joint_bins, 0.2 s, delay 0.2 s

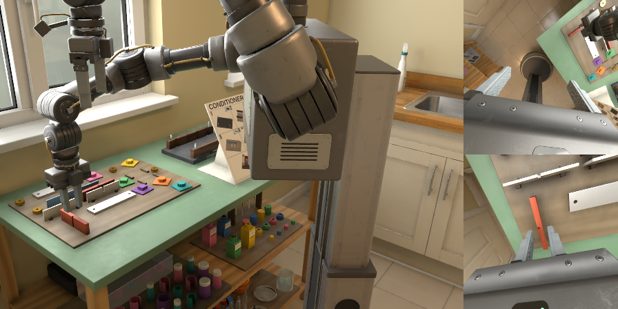R joints 80 12 -103 61 -72 -1 0, 603 -159 78, -1 -1 -100, -64 -77 1, 27. L joints 150 -3 -135 104 -29 49 -161, 456 36 451, 0 0 -100, 0 -100 0, 110. Torso joints 870. Base. Camera 195 936 693, -3 -92 -38, -100 2 2

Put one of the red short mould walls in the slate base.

128 128 128 128 128 128 128 63 128 128 128 128 128 128 128 255 128 128 128 128
